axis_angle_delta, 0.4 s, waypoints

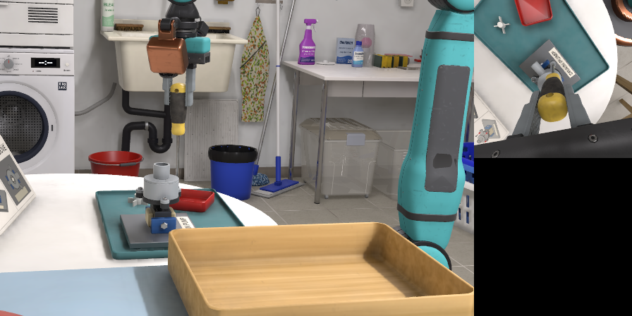R 562 -71 982, -1 0 -100, -88 47 1, 31. Camera 874 1430 1217, -27 -94 -22, -96 27 5

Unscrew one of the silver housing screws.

position: -0.1 -0.2 0.0; rotation: 0.00 0.00 -1.00 59.1; gripper: 2.3
